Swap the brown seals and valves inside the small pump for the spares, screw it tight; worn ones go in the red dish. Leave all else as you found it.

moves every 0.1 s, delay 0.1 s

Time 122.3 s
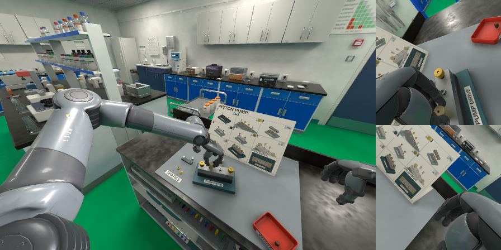C531 R611588305500600500541500591057t517510624i527583625m506584625r484584621e621536196 L529616350490600499401490491013t517471623i525442624m506441625r486458557e430531324

L500497499500465500500
L500498499500462500500
L499498499500454500500
L499498499500447500500
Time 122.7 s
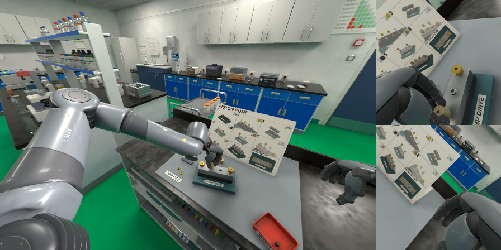C531 R611588305500600500541500591057t517510624i527583625m506584625r484584621e621536196 L530615350492600495420491441013t517471623i525442624m506441625r486458557e429532323

L499499500500445500500
L498499500499444500500m500514494e534501509
L498499499499444500500
L498499499499444501500
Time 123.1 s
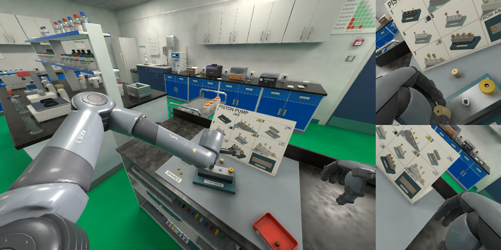C531 R611588305500600500541500591057t517510624i527583625m506584625r484584621e621536196 L530615351500600491487491401013t517471623i525442624m506441625r486458557e438535327

L498499499499445501500e540505505
L498499499499447501500t501488497i499506498m500509496
L498499498499457501500t500497499i500501499m500502499
L499499498499469501500t500500499i500499500m500499500
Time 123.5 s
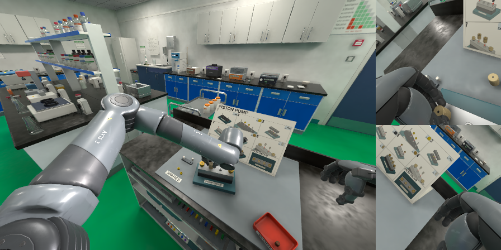C531 R611588305500600500541500591057t517510624i527583625m506584625r484584621e621536196 L529615352506600494564492424014t517472623i525442624m506441625r486458557e454537330

L499499499499484501500t500501500i500498500m500498500
Lt500501500i500498500m500498500
Lt500502500i500497500m500498500
L500500499t500504500i501493500m500493499r500501502
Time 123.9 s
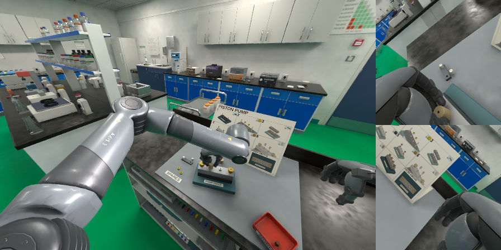C531 R611588305500600500541500591057t517510624i527583625m506584625r484584621e621536196 L529615352507600496583492445019t516474623i525440624m506439626r486458557e459539330

Lr500501505
L500500500500509500500t500501500r500502506e496495499
L500500500500523500500t500498500r500501506
L500499500500537500500i500499501r500501505
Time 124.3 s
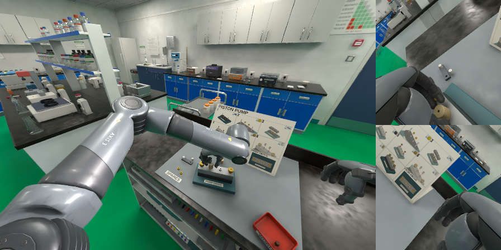C531 R611588305500600500541500591057t517510624i527583625m506584625r484584621e621536196 L529615352507600495580492440028t516477623i525433624m506433624r487459561e459538330

L501498499500548500500t500498501e469491498
L501497498500554500500
L502496498500556500500
L502498498500556500500e460496492
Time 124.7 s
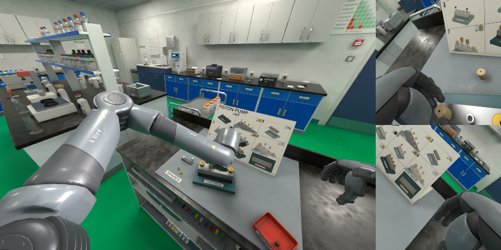C531 R611588305500600500541500591057t517510624i527583625m506584625r484584621e621536196 L529614351501600492525492404027t516475624i525432625m506432624r487460566e447535329

L501499499500555499500
L501499499500554499500e467497490
L500500499500553499500
L501499499500549499500e487490492
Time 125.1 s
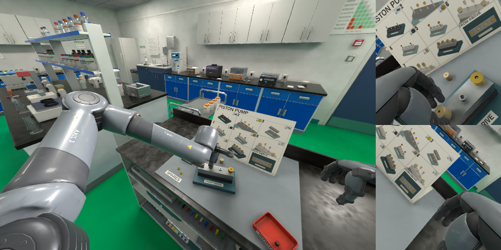C531 R611588305500600500541500591057t517510624i527583625m506584625r484584621e621536196 L530614350494600493445491417026t516475624i525432625m506432624r487460566e431534325

L501498500500542499500
L501498500500538499500
L500499500500536500500
L499500501501536500500e504510505
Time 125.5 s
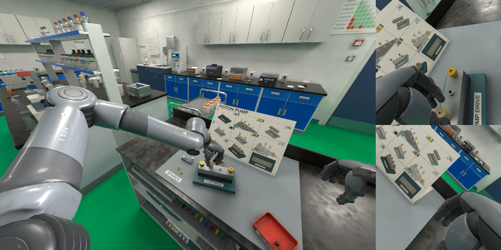C531 R611587305500600500541500591057t517510624i527583625m506584625r484584621e621536196 L530613350491600497405491469026t516475624i525432625m506432624r487460566e428530323

L498501500501535500500
L498501499500538501500
L499500498500544501500
L499500499500550501500
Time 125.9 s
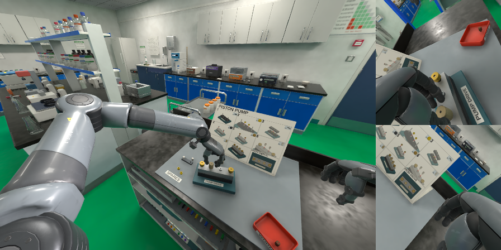C531 R611588305500600500541500591057t517510624i527583625m506584625r484584621e621536196 L529614350491600503403490523026t516475624i525432625m506432624r487460566e431537326

L499501499500553501500e533519511
L499501499500555501500
L499500500500556501500e542512506
L498501501500556501500
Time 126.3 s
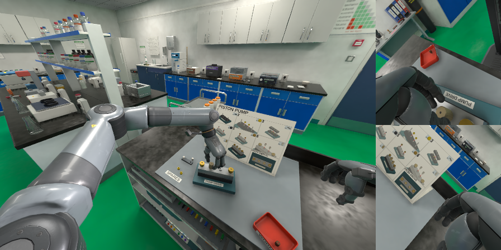C531 R611588305500600500541500591057t517510624i527583625m506584625r484584621e621536196 L529613350495600508439491579026t516475624i525432625m506432624r487460566e444545330

L498502501501556501500e541505501
L498503501501555501500t500495500i499506500m500504500
L498503502501556501500t500494500m500505500
L498503502502553501500t500494500i499507500m500505500e523499498
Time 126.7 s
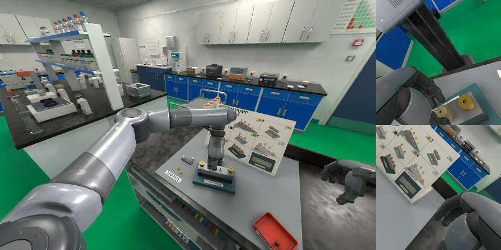C531 R611588305500600500541500591057t517510624i527583625m506584625r484584621e621536196 L528614351503600508528491596024t516474624i525433625m506433625r487460566e460548331

L499502502502543501500t500500499i499507499m500505500
L499500501502530501500i499507499m500505500e509493499
L499500501502516501500i500502499m500505500
Lm500505500
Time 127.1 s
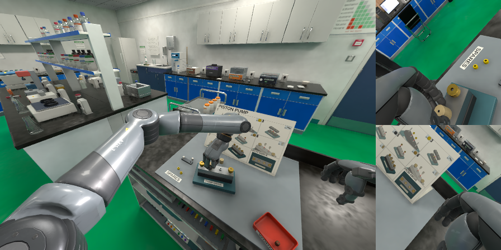C531 R611588305500600500541500591057t517510624i527583625m506584625r484584621e621536196 L528615351507600504580491560017t517473624i525440625m506439625r487460566e466548330

Lt500494499i500504499m500501499
Lt501488498i499508498m500504498r500499498
L500499501500495500500t502482495i499511497m500507496r500500497
L501499500500482500500m500508496r500500497
